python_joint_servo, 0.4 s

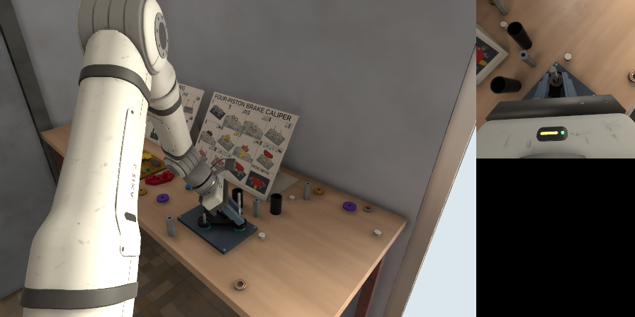R joints -37 39 112 -59 45 -45, 545 194 49, 39 -46 -80, -77 -64 0, 25. Torso joints 519. Base. Camera 46 -217 571, 68 56 -47, 63 -78 -1
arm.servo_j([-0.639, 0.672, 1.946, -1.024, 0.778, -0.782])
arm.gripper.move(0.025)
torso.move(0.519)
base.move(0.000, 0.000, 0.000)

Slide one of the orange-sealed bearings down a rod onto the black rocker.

arm.servo_j([-0.640, 0.671, 1.952, -1.026, 0.777, -0.778])
arm.gripper.move(0.000)
base.move(0.000, 0.000, 0.001)
